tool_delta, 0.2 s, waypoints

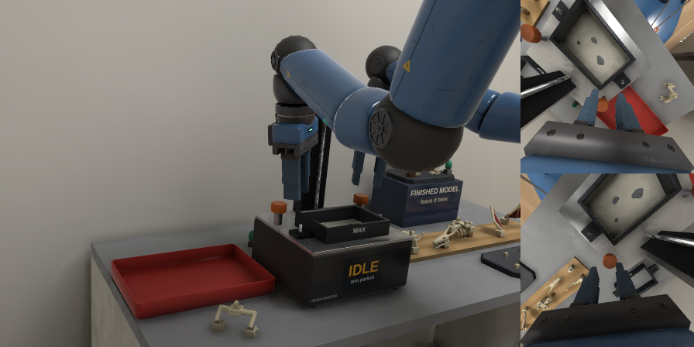R 231 245 984, -4 100 -2, -100 -4 2, 32. L 81 241 862, 10 99 7, -41 10 -91, 32. Base. Camera 420, 2 24 97, 100 -7 0

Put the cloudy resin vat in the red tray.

R484487493491507519500 L541509502512513470497 B500500500
